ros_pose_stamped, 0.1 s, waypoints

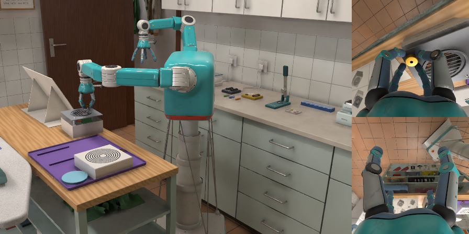R 326 -419 288, 0 0 -100, 0 100 0, 126, tips 0 -73 123, 72 0 123, 0 72 123, -72 0 123. L 557 54 114, 0 1 -100, -89 45 0, 32, tips 0 23 123, 23 0 123, 0 -23 123, -23 0 123. Base. Camera -89 1948 710, 8 -94 -32, -100 -9 1
right_pose: {position: {x: 0.3264, y: -0.4191, z: 0.2877}, orientation: {x: 0.001, y: -1.000, z: -0.001, w: 0.001}}
right_gripper: {position: 0.1261}
right_thumb: {thumb_x: 0.0000, thumb_y: -0.0726, thumb_z: 0.1232}
right_index: {index_x: 0.0724, index_y: 0.0000, index_z: 0.1233}
right_middle: {middle_x: 0.0000, middle_y: 0.0724, middle_z: 0.1233}
right_ring: {ring_x: -0.0724, ring_y: 0.0000, ring_z: 0.1233}
left_pose: {position: {x: 0.5565, y: 0.0541, z: 0.1136}, orientation: {x: -0.526, y: 0.850, z: 0.004, w: 0.002}}
left_gripper: {position: 0.0324}
left_thumb: {thumb_x: 0.0000, thumb_y: 0.0228, thumb_z: 0.1233}
left_index: {index_x: 0.0228, index_y: 0.0000, index_z: 0.1232}
left_middle: {middle_x: 0.0000, middle_y: -0.0230, middle_z: 0.1235}
left_ring: {ring_x: -0.0232, ring_y: 0.0000, ring_z: 0.1228}
base: {forward: 0.0000, left: 0.0000, turn_left: 0.000}

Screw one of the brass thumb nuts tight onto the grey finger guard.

right_pose: {position: {x: 0.3259, y: -0.4190, z: 0.2883}, orientation: {x: 0.000, y: -1.000, z: -0.001, w: 0.000}}
right_index: {index_x: 0.0723, index_y: 0.0000, index_z: 0.1233}
right_ring: {ring_x: -0.0723, ring_y: 0.0000, ring_z: 0.1233}
left_pose: {position: {x: 0.5564, y: 0.0552, z: 0.1141}, orientation: {x: -0.781, y: 0.624, z: 0.002, w: 0.002}}
left_thumb: {thumb_x: 0.0000, thumb_y: 0.0224, thumb_z: 0.1232}
left_index: {index_x: 0.0231, index_y: 0.0000, index_z: 0.1233}
left_middle: {middle_x: 0.0000, middle_y: -0.0234, middle_z: 0.1236}
left_ring: {ring_x: -0.0224, ring_y: 0.0000, ring_z: 0.1228}
base: {forward: -0.0004, left: 0.0001, turn_left: 0.000}
